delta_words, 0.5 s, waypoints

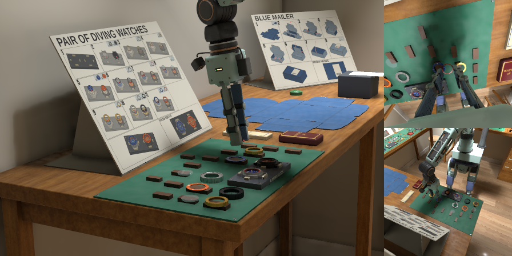R 97 341 1388, 16 98 -7, 42 0 91, 31. Base. Camera 399, 0 23 97, 100 2 0

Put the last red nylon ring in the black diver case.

R right 54 down 2 near 92 tipaway 4 cw 3 tipleft 7 close 4
